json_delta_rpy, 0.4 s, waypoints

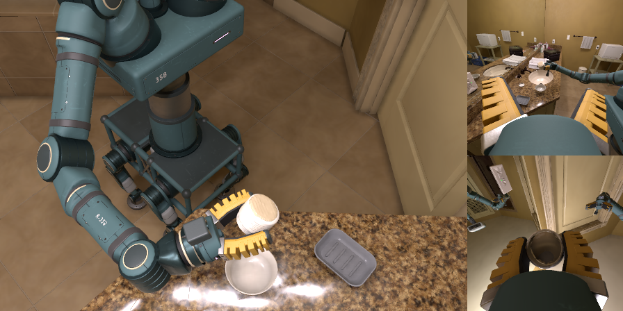R 655 -299 270, 44 85 28, -89 46 0, 49. L 542 196 470, 18 -98 -7, -98 -18 -11, 87. Camera 834 -550 890, -39 42 -82, 72 70 2

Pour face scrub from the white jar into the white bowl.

{"right": {"position": {"x": -1.9, "y": 1.4, "z": 45.3}, "rotation": {"roll": -0.3, "pitch": 0.4, "yaw": -0.1}, "grip": 0.45}, "left": {"position": {"x": -1.1, "y": -0.4, "z": 0.3}, "rotation": {"roll": 0.0, "pitch": -0.1, "yaw": 0.0}}}
